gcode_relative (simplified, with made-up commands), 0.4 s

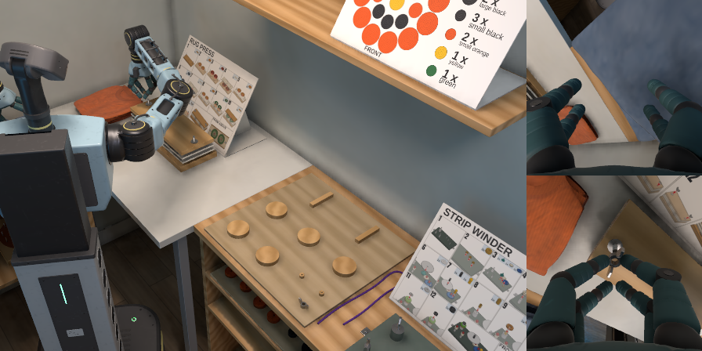R 592 -238 145, 0 0 -100, -38 -92 0, 11, tips 18 -13 131, 19 15 131, -19 9 129, -19 -10 129. L 432 168 159, 3 -31 -95, 1 95 -31, 77, tips 19 47 131, 19 -47 131, -19 -47 131, -19 47 131. Base. Camera -1307 -375 1257, 77 -12 -63, -15 -99 1

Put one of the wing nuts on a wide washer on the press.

T1 G91 G1 X2.1 Y-1.4 Z-13.3 A0.0 B0.0 C0.0 S0.0
T1 M100 (thumb) 0.0 1.1 0.8
T2 G91 G1 X0.0 Y0.0 Z0.0 A0.0 B0.0 C0.0 S77.6
